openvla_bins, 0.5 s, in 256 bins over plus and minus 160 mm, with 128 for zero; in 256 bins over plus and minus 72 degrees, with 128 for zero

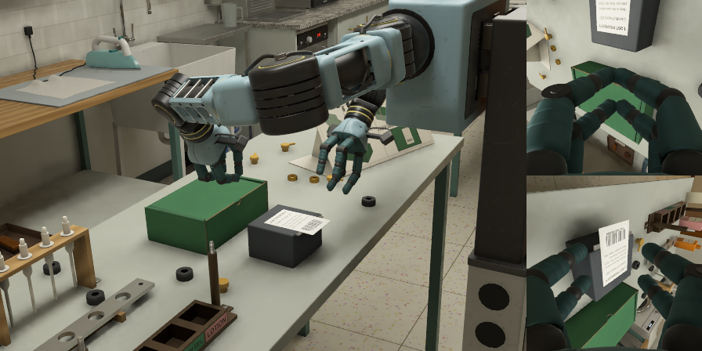R 147 6 1397, -39 86 -33, -40 -48 -78, 51, tips 19 -33 131, 19 34 131, -19 33 131, -19 -33 131. L -67 -7 1294, 34 55 77, -39 82 -41, 0, tips 19 6 130, 19 -7 131, -19 -4 131, -19 9 130. Base. Camera 662, -4 -93 -36

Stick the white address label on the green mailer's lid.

137 174 115 108 124 140 18 128 140 126 128 114 126 128 113 125 128 143 125 128 128 128 128 128 128 0 128 128 128 128 128 128 128 127 128 128 128 128 128 128 128
